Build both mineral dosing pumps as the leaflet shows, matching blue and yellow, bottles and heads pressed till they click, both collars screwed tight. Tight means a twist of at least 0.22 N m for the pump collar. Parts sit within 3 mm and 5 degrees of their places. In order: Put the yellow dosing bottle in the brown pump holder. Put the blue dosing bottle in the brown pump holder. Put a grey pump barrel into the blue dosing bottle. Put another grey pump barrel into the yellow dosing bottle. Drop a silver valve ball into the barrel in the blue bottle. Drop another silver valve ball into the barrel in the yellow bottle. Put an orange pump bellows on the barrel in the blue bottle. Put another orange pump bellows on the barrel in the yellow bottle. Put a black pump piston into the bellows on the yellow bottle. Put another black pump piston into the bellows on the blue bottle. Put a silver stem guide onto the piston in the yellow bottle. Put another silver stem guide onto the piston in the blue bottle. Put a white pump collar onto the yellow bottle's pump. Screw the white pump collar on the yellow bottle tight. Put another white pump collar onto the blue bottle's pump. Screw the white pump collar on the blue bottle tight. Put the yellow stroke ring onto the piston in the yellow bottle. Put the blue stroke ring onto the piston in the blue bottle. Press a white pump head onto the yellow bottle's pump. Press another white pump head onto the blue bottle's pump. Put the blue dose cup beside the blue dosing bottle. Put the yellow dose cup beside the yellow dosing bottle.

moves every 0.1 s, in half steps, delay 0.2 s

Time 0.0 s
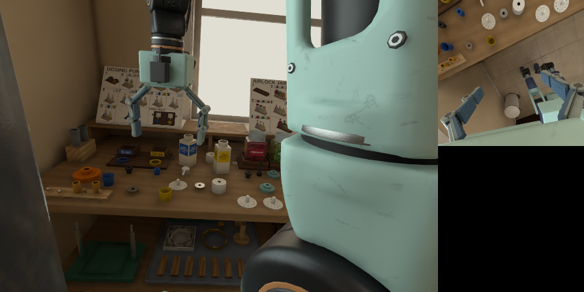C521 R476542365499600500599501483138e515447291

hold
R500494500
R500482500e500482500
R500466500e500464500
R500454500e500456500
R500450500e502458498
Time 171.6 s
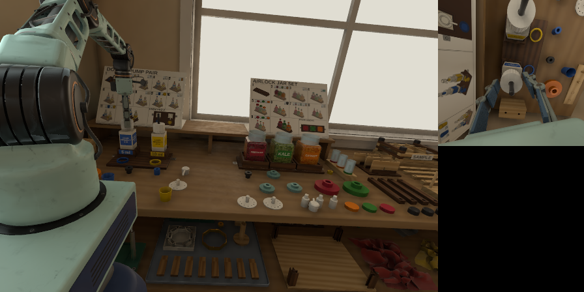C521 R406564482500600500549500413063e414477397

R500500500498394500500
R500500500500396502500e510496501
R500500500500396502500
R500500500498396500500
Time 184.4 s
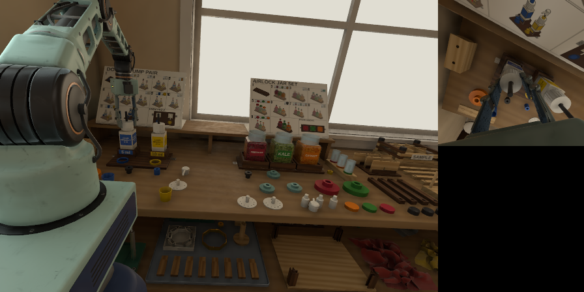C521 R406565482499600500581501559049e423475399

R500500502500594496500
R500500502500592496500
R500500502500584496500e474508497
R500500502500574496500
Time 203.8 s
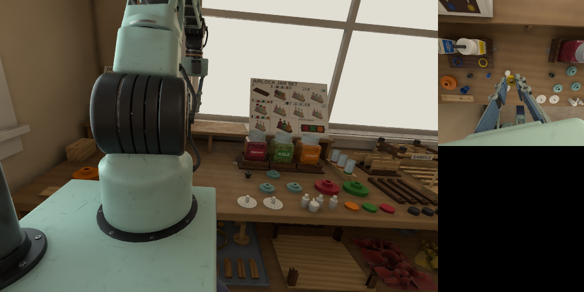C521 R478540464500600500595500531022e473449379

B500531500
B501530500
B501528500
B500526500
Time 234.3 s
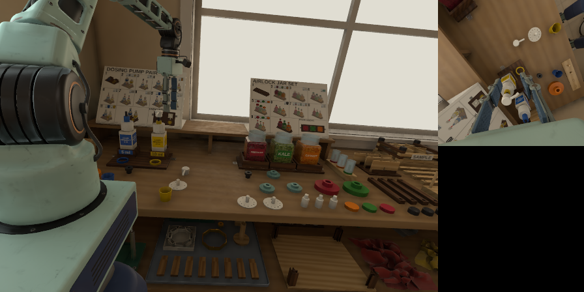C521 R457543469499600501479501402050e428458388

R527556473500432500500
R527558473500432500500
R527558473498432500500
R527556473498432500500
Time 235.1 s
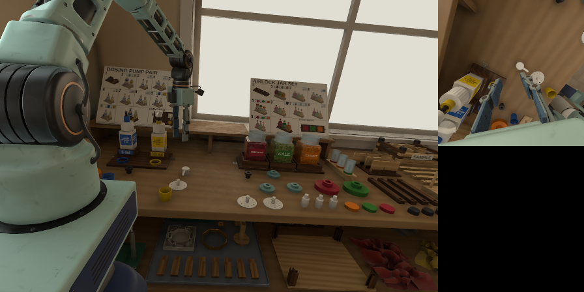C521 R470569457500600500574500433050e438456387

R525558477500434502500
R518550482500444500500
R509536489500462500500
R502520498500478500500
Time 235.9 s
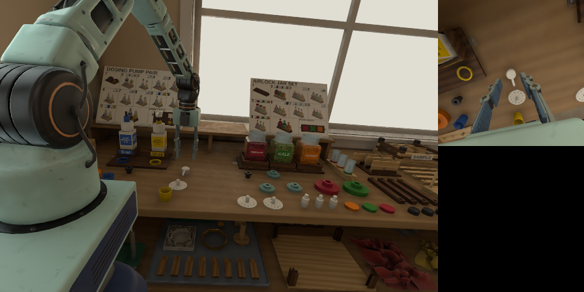C521 R476585451500600500600500490050e449459390

R500508500
R498520498
R498536498
R500548500
R500550500
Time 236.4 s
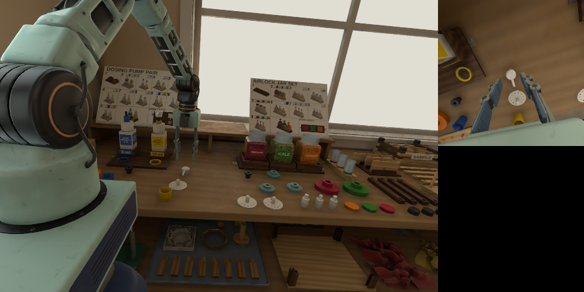C521 R476587451500600499600500490050e449460391

R500544500
R500532500e499518512
R500522500e497512508
Re498504504
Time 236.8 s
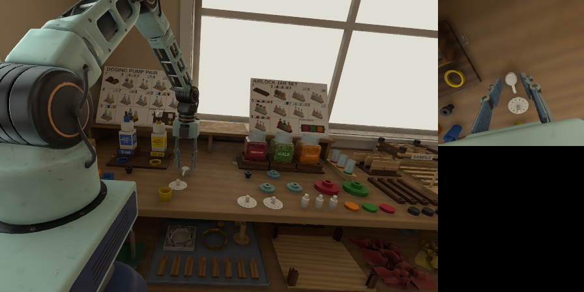C521 R476598450500600499599500490050e451466395

R500502500
hold
hold
R500500500502500500460
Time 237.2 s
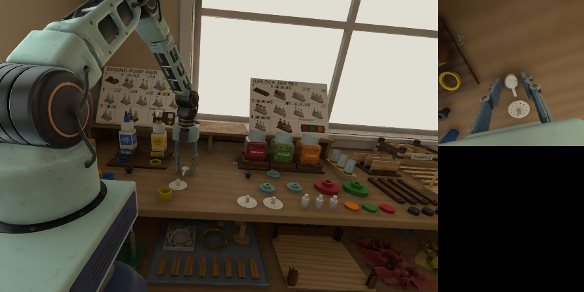C521 R476601450500600499599500490050e450468396

R500500500502500500460
R500500500500500500460
R500500500500500500461
hold
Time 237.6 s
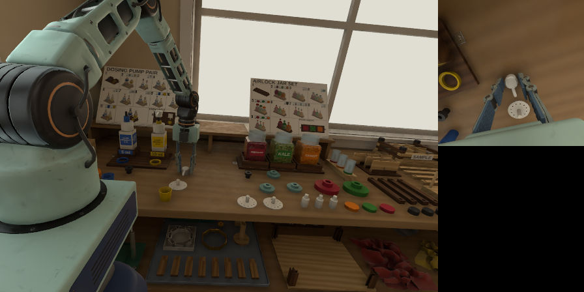C521 R476601450500600500599500490033e450467396

hold
R500496500
R500480500
R498456500500498500500
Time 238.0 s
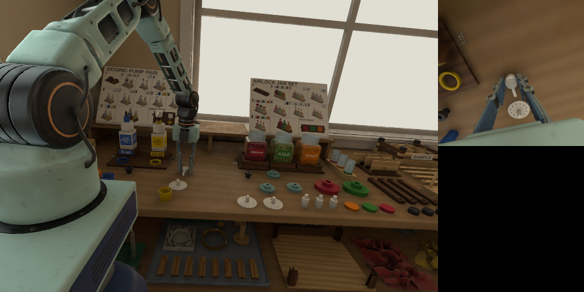C521 R476601450500600500599500490030e450467396

R494424503
R487398507498498500500
R470390515498496500500
R453392525
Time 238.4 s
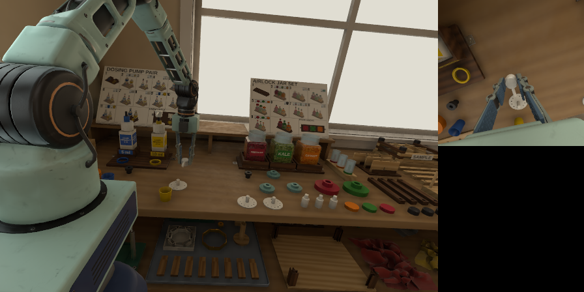C521 R475588451500600501600500491030e449462392

R440396529498496500500
R436400531498496500500
R434402533500496500500
R434404533500496500500
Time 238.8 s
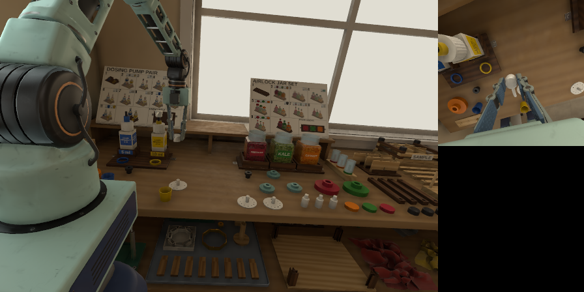C521 R464564456500600500600500494030e443452384

R432402534500496500500
R427410536500496500500
R413448542500496502500
R398484551500496502500
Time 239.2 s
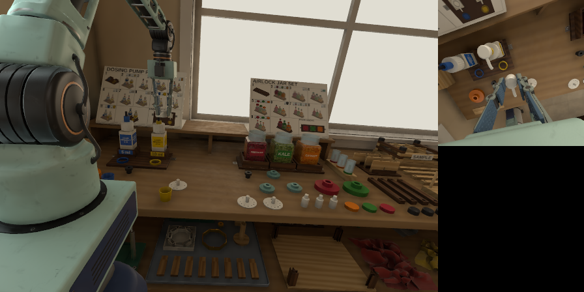C521 R449542463501600501600499497030e437449379

R389510554498496500500
R387520553500496500500
R394522550
R400522547502498502500
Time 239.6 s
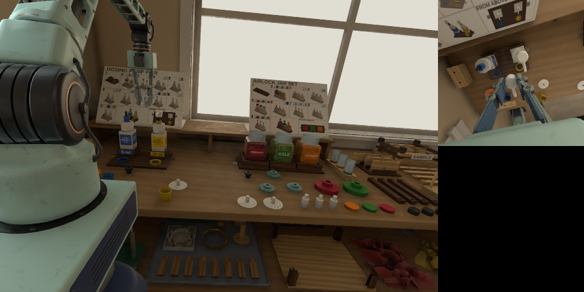C521 R427539473501600499600499501030e430455386

R425522536
R455520521502498500500
R481510510
hold
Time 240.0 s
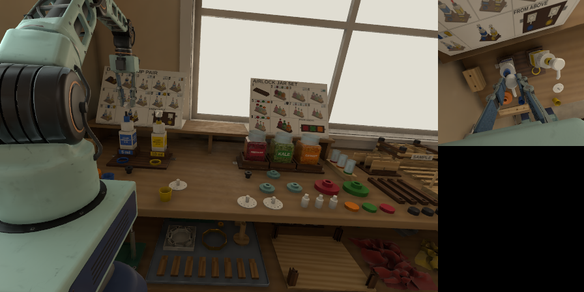C521 R407544482500600500600500502030e421469395

hold
hold
R500500500
hold
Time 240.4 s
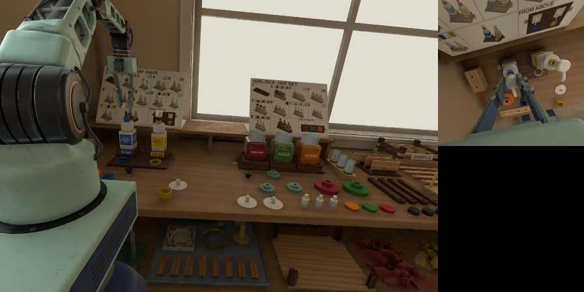C521 R406544482500600500600500502030e420471396

R500502500
R500504500
R500506500
R498508500
R498508500
R500508500
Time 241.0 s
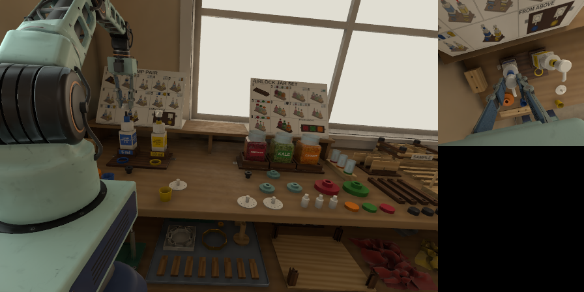C521 R406545482500600500600500502030e420471396

R500508500
R500508500
R500506500
R500508500
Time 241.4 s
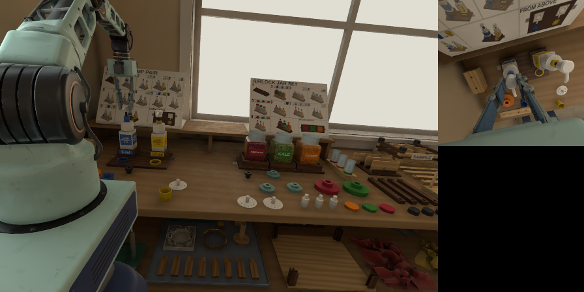C521 R406547483500600500600500502030e420471396

R500508500
R500500500
hold
hold
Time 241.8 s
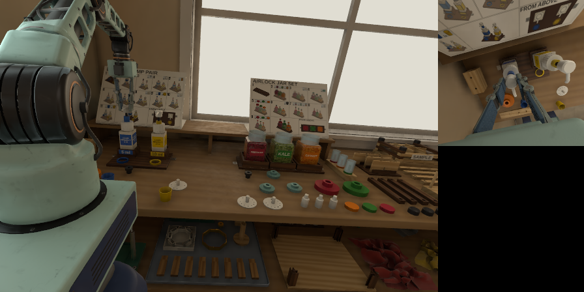C521 R406548482500600500600500502030e420471396

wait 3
R500502500
R500508500
R500516500
R500524500
R500530500
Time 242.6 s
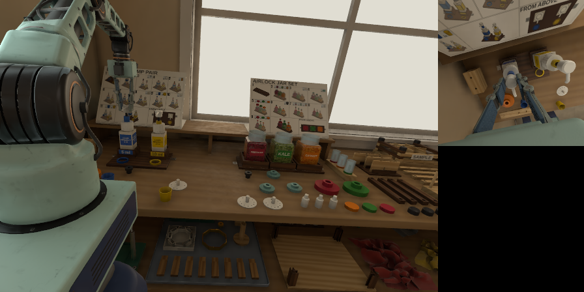C521 R406548482500600501600500502030e420471396

R500534500
R500532500
R500524500
R500512500
